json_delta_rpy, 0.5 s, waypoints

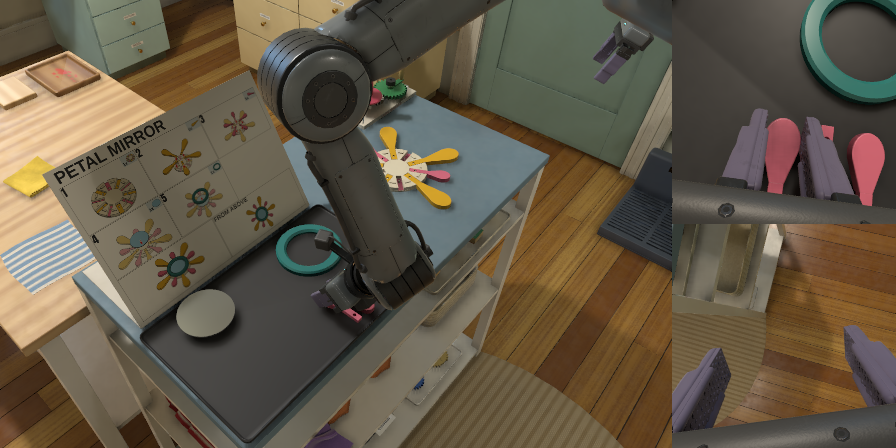R 404 -343 136, 22 29 -93, 74 -67 -3, 94. L 128 504 31, 55 24 -80, 40 -92 0, 28. Base. Camera -431 747 813, 64 -30 -71, -42 -91 0

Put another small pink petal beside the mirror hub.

{"right": {"position": {"x": 0.2, "y": 0.4, "z": 0.1}}, "left": {"position": {"x": 56.6, "y": -56.7, "z": 36.9}, "rotation": {"roll": 0.0, "pitch": 0.1, "yaw": 14.0}, "grip": 0.20}, "base": {"forward": 0.0, "left": -0.2, "turn_left": 0.0}}
